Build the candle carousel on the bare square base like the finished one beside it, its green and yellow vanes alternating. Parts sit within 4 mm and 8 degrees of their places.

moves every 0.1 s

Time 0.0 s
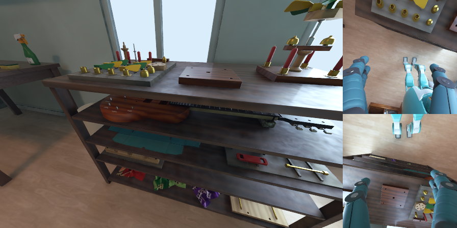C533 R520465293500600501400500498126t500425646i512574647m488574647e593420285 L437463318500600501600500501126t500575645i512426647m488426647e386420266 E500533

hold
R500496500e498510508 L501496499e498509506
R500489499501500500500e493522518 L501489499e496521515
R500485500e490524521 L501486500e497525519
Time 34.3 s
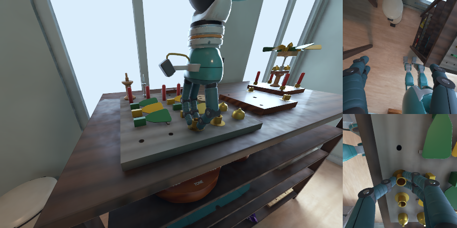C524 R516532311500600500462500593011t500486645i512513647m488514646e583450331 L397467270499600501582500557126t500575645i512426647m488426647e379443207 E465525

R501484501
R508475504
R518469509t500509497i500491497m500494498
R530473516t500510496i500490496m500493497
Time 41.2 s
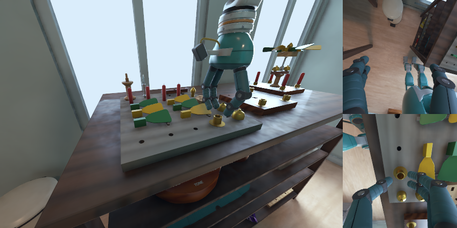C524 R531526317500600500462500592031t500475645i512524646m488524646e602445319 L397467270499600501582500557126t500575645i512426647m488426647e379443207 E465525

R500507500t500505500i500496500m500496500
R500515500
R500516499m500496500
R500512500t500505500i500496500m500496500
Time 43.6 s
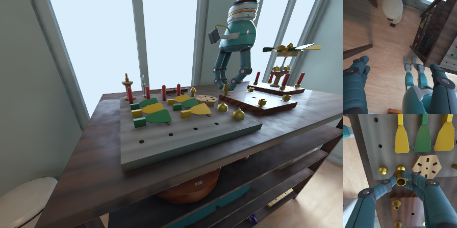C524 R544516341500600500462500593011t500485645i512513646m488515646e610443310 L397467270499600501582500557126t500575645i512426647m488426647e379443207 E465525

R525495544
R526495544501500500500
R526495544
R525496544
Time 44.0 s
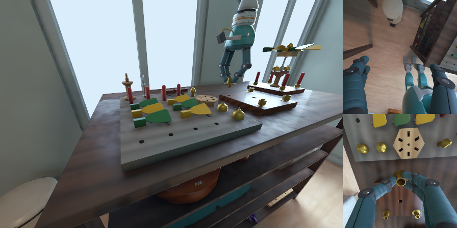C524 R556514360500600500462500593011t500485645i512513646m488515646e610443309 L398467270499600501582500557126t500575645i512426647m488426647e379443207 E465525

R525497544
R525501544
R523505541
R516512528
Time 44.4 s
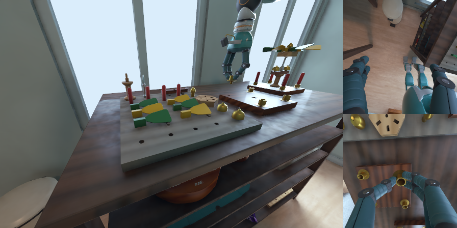C524 R566516378500600500462500593011t500485645i512513646m488515646e606445315 L397467270499600501582500557126t500575645i512426647m488426647e379443207 E465525

R508516514
R503510505
R501503501
R500500500501500500500
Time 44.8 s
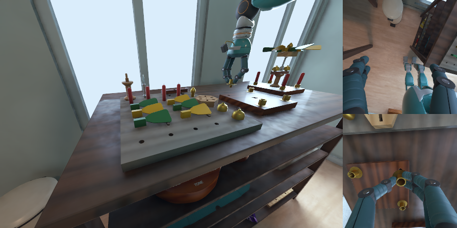C524 R567519380501600500462500592011t500485645i512513646m488515646e605446317 L397467270499600501582500557126t500575645i512426647m488426647e379443207 E465525

hold
hold
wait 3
R499507500502500499500
R498515499503500498500
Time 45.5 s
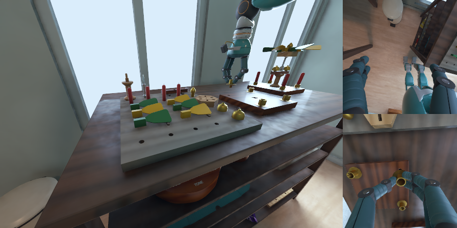C524 R567520380501600502462499592011t500485645i512513646m488515646e605446316 L397467270499600501582500557126t500575645i512426647m488426647e379443207 E465525

R499518498503500498500
R500516499t500511496
R500511500t500509497i500494498m500490496
R500507500t500507498i500495498m500492497
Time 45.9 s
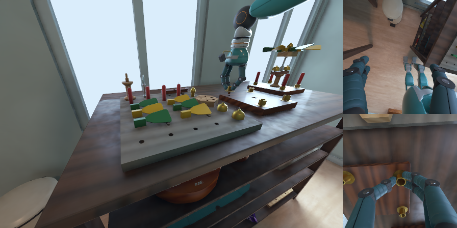C524 R567527380503600504462497592011t500485645i512513646m488515646e605447317 L398467270499600501582500557126t500575645i512426647m488426647e379443207 E465525

R500505500m500491497
R500505500t500509497i500494498
R500505500t500511495i500493497m500490496
R500504500t500512495m500489496
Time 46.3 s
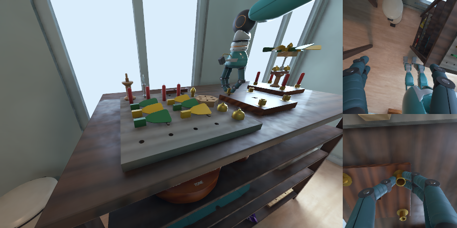C524 R567530379503600504462497592012t500485645i512512646m488515646e604448317 L398467270499600501582500557126t500575645i512426647m488426647e379443207 E465525

R500503500i500492497
hold
hold
hold
R500501500t500506498i500496499m500494498
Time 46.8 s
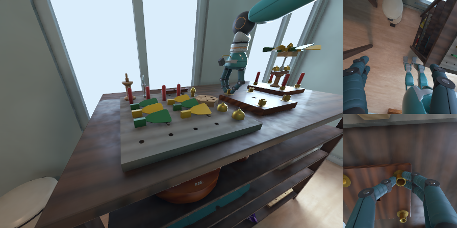C524 R567530379503600504462497592011t500485645i512512646m488515646e604448317 L397467270499600501582500557126t500575645i512426647m488426647e379443207 E465525

R500503500t500501500i500500501m500499500
R500504500t500498500i500502500m500502500
Rt500497500i500503500m500503500
R500501500t500496499i500504499m500504499
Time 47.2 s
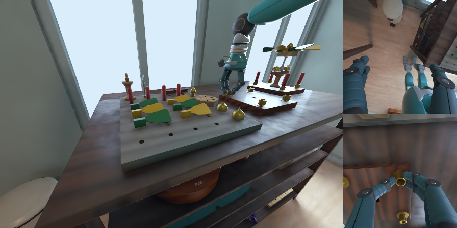C524 R567531379503600505462497592016t500482645i512515646m488517647e604448318 L397467270499600501582500557126t500575645i512426647m488426647e379443207 E465525

Rt500494500i500506500m500506500
Ri500506500m500504500
hold
R500499500t500498500i500504500m500502500
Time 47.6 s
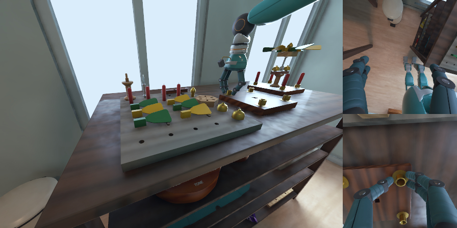C524 R567532379503600504462497592026t500477645i512521646m488521646e604448318 L397467270499600501582500557126t500575645i512426647m488426647e379443207 E465525

R499490500
R494480499i500502501m500501500
R480475497
R464475495
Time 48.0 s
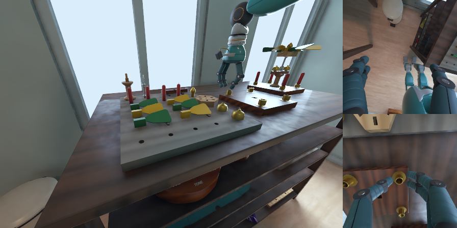C524 R561523379503600505462497592029t500477645i512523647m488523646e604447317 L398467270499600501582500557126t500575645i512426647m488426647e379443207 E465525

R453479494499500500500
R449484494498500501500
R449487493498500501500
R448488493e472501518
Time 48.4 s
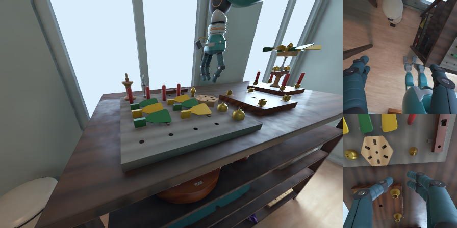C524 R539516376502600503462498593029t500477645i512523647m488523646e596449324 L398467270499600501582500557126t500575645i512426647m488426647e379443207 E465525

R447488493499500501500e469500518
R448489493498500501500e467501517
R449493493498500501500e465502516
R451497493
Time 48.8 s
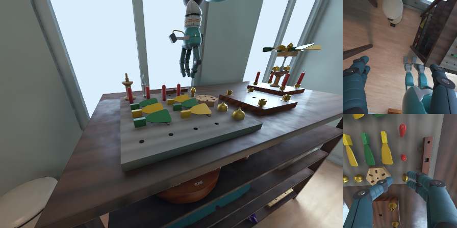C524 R516512373501600500462500593029t500477645i512523647m488523646e581449332 L397468270499600501582500557126t500575645i512426647m488426647e379443207 E465525

R464505495
R479512497
R492510499
R498504500
